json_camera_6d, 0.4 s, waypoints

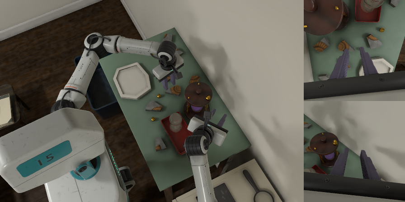R 259 55 1180, 45 -33 83, 85 43 -29, 34. L 79 -75 1378, 8 44 89, -79 57 -21, 32. Base. Camera 1370, -8 -44 -89
{"right": {"position": [0.259, 0.055, 1.180], "rotation": [0.261, -0.837, -0.481, 0.852, 0.434, -0.294], "gripper": 0.034}, "left": {"position": [0.079, -0.075, 1.378], "rotation": [0.605, 0.691, -0.396, -0.792, 0.573, -0.210], "gripper": 0.032}, "base": [0.000, 0.000, 0.000]}

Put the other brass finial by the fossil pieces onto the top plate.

{"right": {"position": [0.259, 0.055, 1.180], "rotation": [0.261, -0.837, -0.481, 0.851, 0.434, -0.295], "gripper": 0.034}, "left": {"position": [0.047, -0.052, 1.462], "rotation": [0.992, 0.054, -0.114, -0.099, 0.897, -0.432], "gripper": 0.032}, "base": [0.000, 0.000, 0.000]}
